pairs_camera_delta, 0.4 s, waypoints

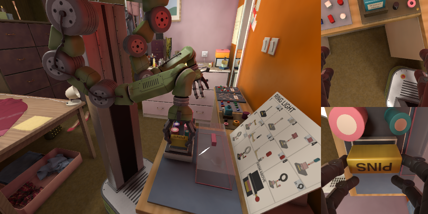R 74 134 599, -3 97 26, 97 9 -23, 68, tips 19 -42 147, 18 42 147, -18 34 147, -18 -33 146. L 271 -97 952, 41 88 25, -46 44 -77, 126, tips 18 74 147, 18 -74 147, -18 -74 147, -18 74 147. Base. Camera 495, -3 -89 -45

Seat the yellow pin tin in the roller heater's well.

R: position x=-1 y=+5 z=+0 rotation rx=+8.2 ry=-0.9 rz=+1.4 grip=-15 thumb thumb_x=+0 thumb_y=+5 thumb_z=+0 index index_x=+0 index_y=-7 index_z=+0 middle middle_x=+0 middle_y=+1 middle_z=+0 ring ring_x=+0 ring_y=-1 ring_z=+0 | L: position x=+0 y=+0 z=+0 rotation rx=+0.0 ry=+0.0 rz=-0.1 | base forward=+0 left=+0 turn_left=+0.0
